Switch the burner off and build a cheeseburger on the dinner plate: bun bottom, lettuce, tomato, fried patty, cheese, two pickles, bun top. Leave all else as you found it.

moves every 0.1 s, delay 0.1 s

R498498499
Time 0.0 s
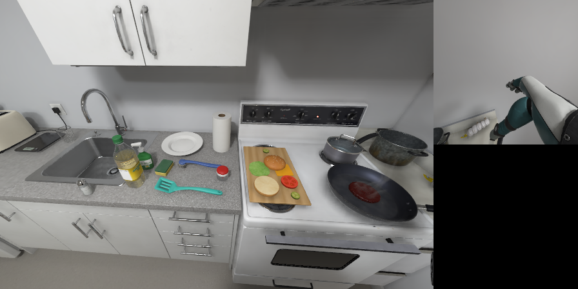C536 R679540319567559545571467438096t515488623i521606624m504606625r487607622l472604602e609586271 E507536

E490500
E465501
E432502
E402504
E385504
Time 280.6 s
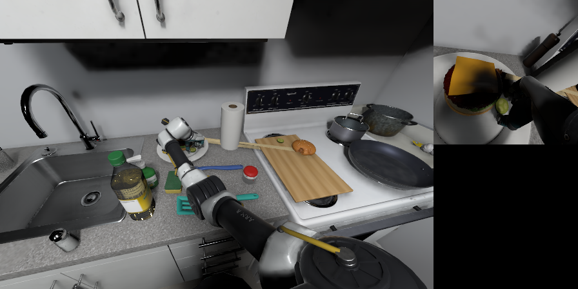C538 R470633410492600504555501584025t515519625i515575625m506544574r491540566l478539559e495597315 E467537

Rt500502500i500498500
Rt500507499i500495499m500500499r500500499l500500499
Rt501509498i501493498m500500497r500500497l501500497
Ri501493499
Rm500500497r500500497l501501497
Rt500505499m500500497r500500497l500500498
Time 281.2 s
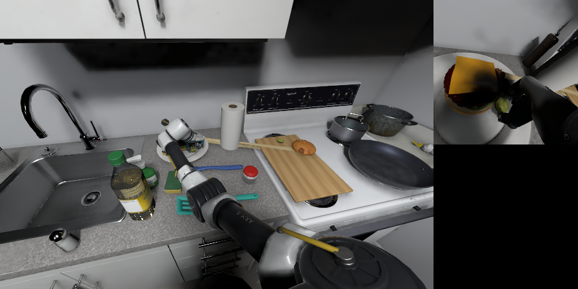C538 R470633410491599506555500584015t515526624i516569625m506544572r491540563l479539557e495598314 E467537

Rt500505499i500495499m500500497l500500498
Rm500500497r499500497l500500498
Rt500503500i500497500m500500497r499501498l500501498
Rl500501499
Rm500501500r500501500l500501500
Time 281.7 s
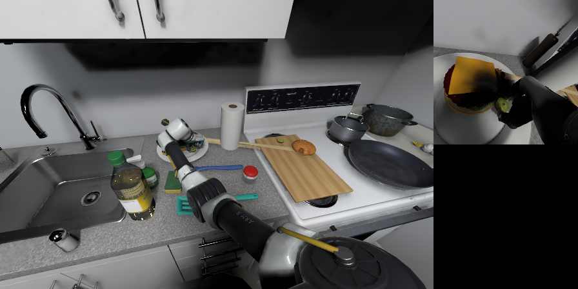C538 R470633410491599506555500584015t515526624i515568625m507544567r490540559l479540554e495599314 E467537

R500498499m500500501r500501501l500500501
R500496499t500503500m500500502r500500502l501500502
R501493498t500502500i500498500m500499503r500500502l501499502
R502488497r500500502l501499502
R503485496m500500503r500500502l500499502
R503481495501498500500t500497500i500502500r500500502
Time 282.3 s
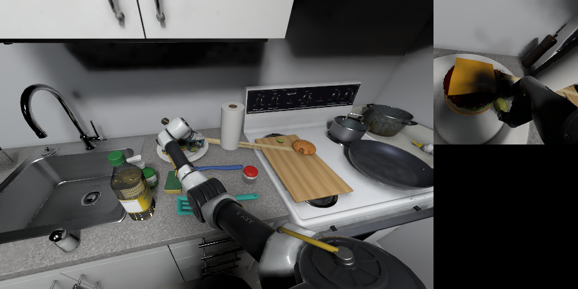C538 R470631409491599506555500584013t515527624i515567626m507543569r490541561l479540556e495599314 E467537

R503479495501495501500m500500502r500500502l500500502
R502481497501495501500m500500502r500500502
R501489498500497501500m500500502r500500502l500500502
R500495499m500500502r500500502
hold
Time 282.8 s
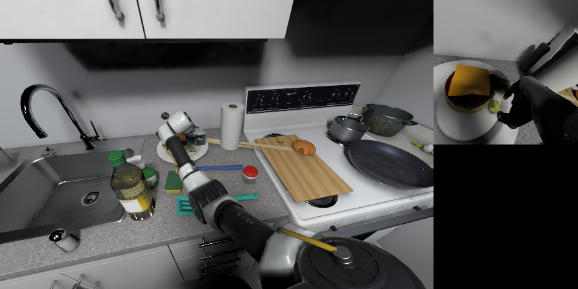C538 R471624408490599507550499587017t515524624i515569626m507543573r490541565l478539558e496600313 E467537

hold
Rt500498501i500503501
Rt500491502i500508501
Rt500478502i500518502
Rt500470499i500524500
Ri500525497
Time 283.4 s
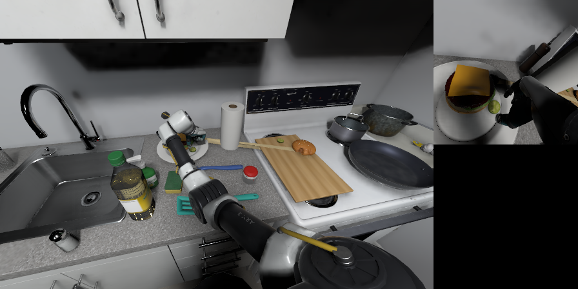C538 R472623408489599506550500587031t515514626i515579627m507543574r490541566l478539559e496600314 E467537

Rt500485497i500517496
Rt500493498i500510497
Ri500504499
hold
Rt500509501i500490502
Rt500511501i500489502
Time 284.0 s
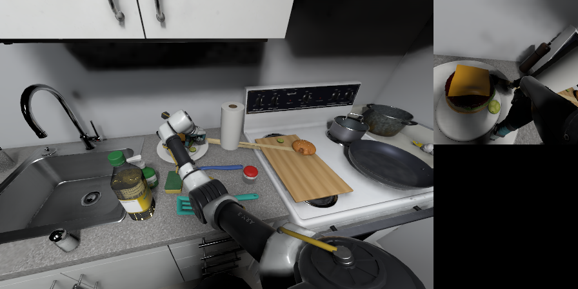C538 R472624408489599506550500587071t515488623i515606624m507543574r490541566l478539559e496600313 E467537

Rt500513500i500487501
Rt500510496i500489493
Rt500511489i500489489
Rt501512483i501489483
Rt501510486i501492488
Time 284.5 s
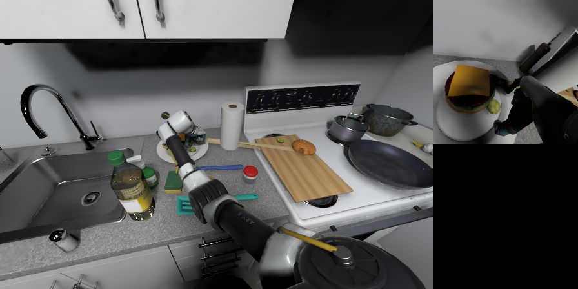C538 R472624408489599506550500587041t515507620i515584620m507543574r490541566l478539559e496600313 E467537

Rt499505498i500496498
Rt500503497i500499498
Rt500504499i501496498m500500499r500500499
Rt501511496i502489494m500500497r500500497l501500497
Rt500499499i500501500m500500501r500499500l501500500
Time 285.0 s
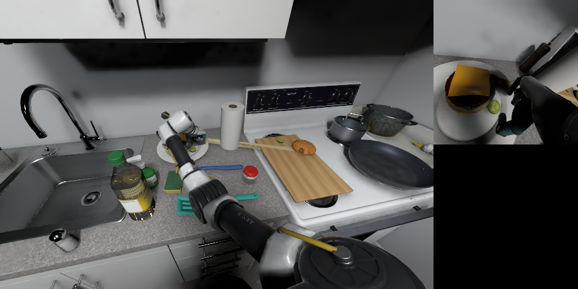C538 R472624408489599506550500587026t516518608i516576608m507543574r490541566l478539559e496600313 E467537

R500499498i499504501r500500501
R499502499500498499500r500500502l500500502
R498507501500495499500
R498510502500493498500
R499511502499493498500
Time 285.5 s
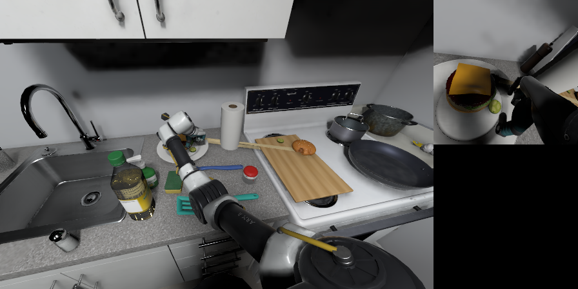C538 R471625409490599506547500588027t516517607i516576608m507543575r490540566l479539559e496600313 E467537

R499511501499493498500
R499510500500494498500
R499509500500494498500
R499509500500496499500
R499510500500497499500
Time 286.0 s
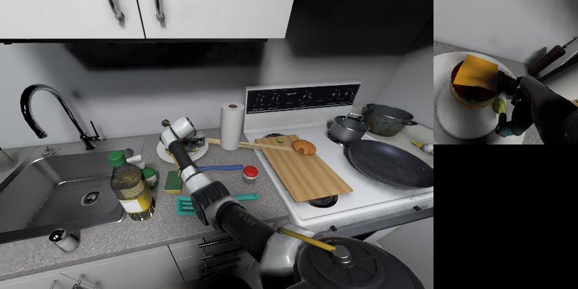C538 R471631410493600504538499593027t516517607i516576608m507543575r490540566l479539560e497602313 E467537

R499511499500499500500
R499508499
R499507499
R499504499
R500503499
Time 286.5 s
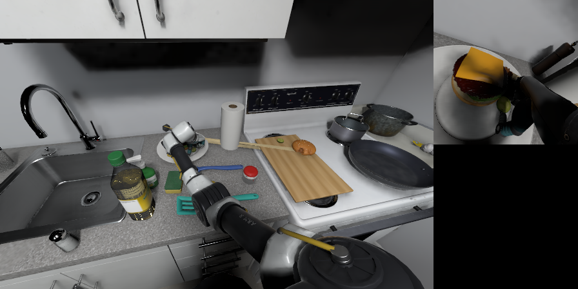C538 R470637410494600503535499594027t516517607i516576608m507543575r490540566l479539560e498602313 E467537

hold
hold
R500501498
hold
Rt501511500i501489500
Rt500503500i500497500m500500499r500500499l500500499
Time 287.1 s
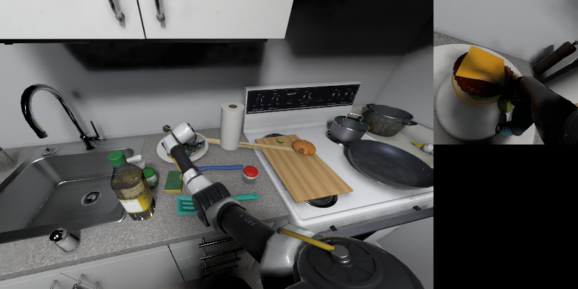C538 R470638411493600503535499594027t516517606i516576608m507543575r490540566l479539560e498603313 E467537

Rt500504499i500497499m500500497r500500497l500500497
Rt500503499i500498498l501500497
Rm500500497r500500497
Rm500500497r500500497l501501498
Rt500503500i500497500m500500497l500500498
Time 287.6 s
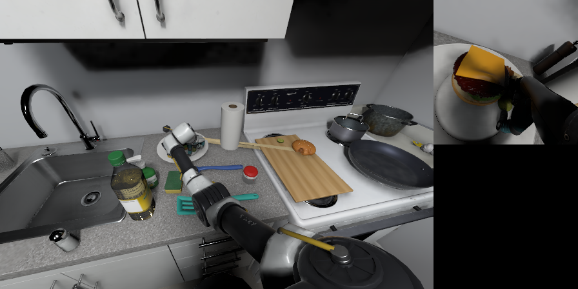C538 R470638411493600503535499594018t516523605i517570607m507543572r490540563l479539557e498603313 E467537

Rm500500497r500500497l500500498
Rm500500497r500500497l500500498
Rt501504500i501497500m500500497r500501498
Rl500501499
Rm500501498r499501499l500501499
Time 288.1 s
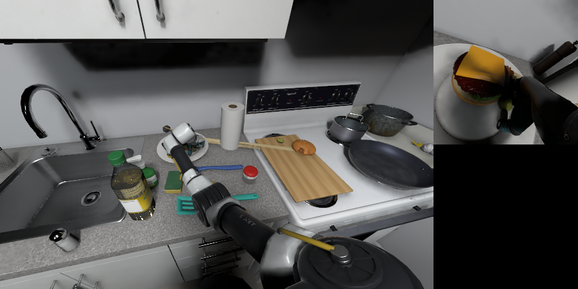C538 R470638411493600503535499594016t516525606i517569607m507543567r490540559l479540553e498603313 E467537

Rt501503500m500501499r499501499
R500499499i500498500m500500501r500501500l500500501
R500498499t500502500m500500502r500500502
R500497499m500500503l501500502
R500495498r500499502
R501491497m500500502r500500502l501499502
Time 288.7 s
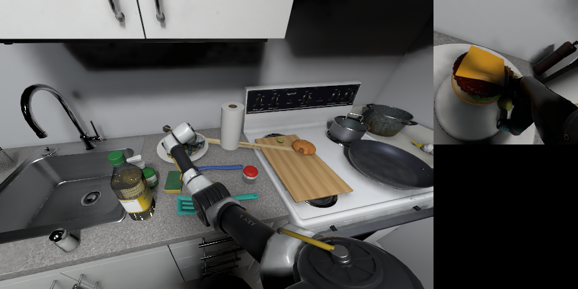C538 R470638411494600503535499594016t517525606i517569608m507544567r490541560l478540554e498602313 E467537

R502487496m500500502
R503484495
R503480495501497501500r500500501l500500501
R503477496501494503500m500500501
R501480499501494503500i500499500m500499504r500499504l500500503
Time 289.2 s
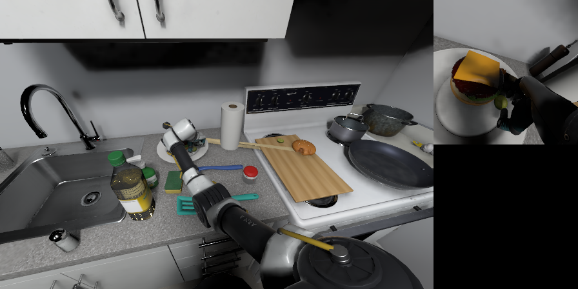C538 R472632409493600504533499594013t517527606i518567607m507544570r490541562l479539556e499604312 E467537

R500488500m500499503r500499502l500500502
Rm500500503r500499503l500500502
Rt501501500m499500500r500500501
Ri500500501r500501500l501500500
Rt501498505i498505508r500500499
Rt501486515i497519516
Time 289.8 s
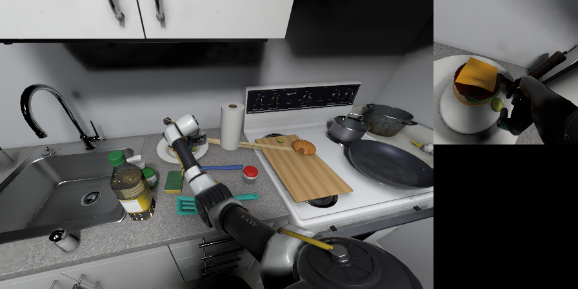C538 R472627409490599504528499596011t517528606i518566608m506543573r490540565l479539559e500604313 E467537

Rt501471518i497532515m500500501r500500501
Rt499469512i500532507l500500501
Rt498477503
Rt497488499
Rt498494499
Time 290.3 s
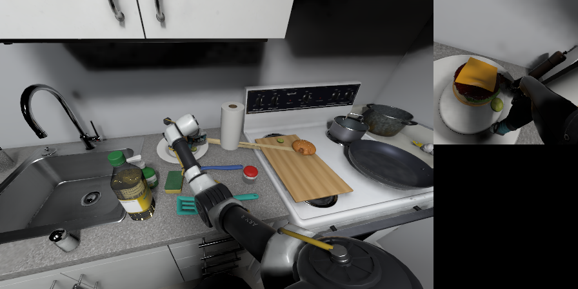C538 R472627409490599504528499596063t517495625i515604624m506543574r490540566l479539559e500604313 E467537

Rt499496499
hold
Rt500513501i500485502
Rt500511501i500484501
Rt499513500i499486500
Rt499510500i499489500
Rt500512500i500487500
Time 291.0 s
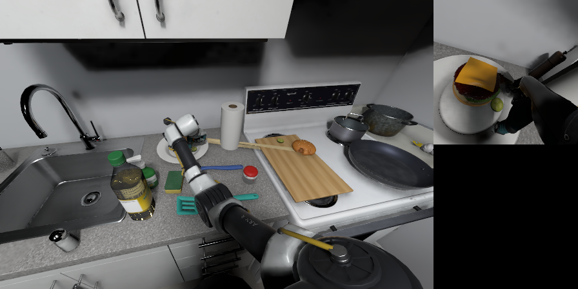C538 R472627409490599504528499596050t515500624i515589625m506543574r490541566l479539560e500604313 E467537

Rt500514500i500489500
Rt501508500i501495500
Rt500501500i500498500
Rt500502500
Rt500501500i500497500
Rt501514498i501485498m501500498r500500498l500500498
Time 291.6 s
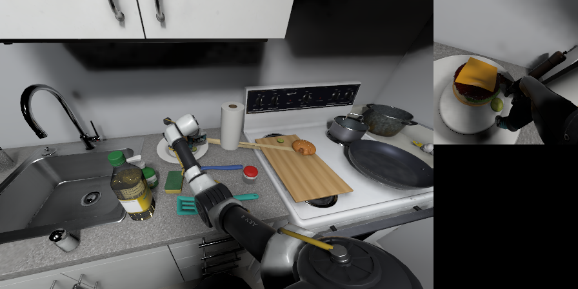C538 R472627409490599504528499596030t515514625i515576625m506543574r490541566l479539560e500604313 E467537

Rt500504500i500496500m500500501r500499500l500499500
R500498499500499500500t500499500i500504500
R499497502500498501500t499495501i499509501r500500501l500500501
R499496504501497501500
R500496504501496501500t500499500
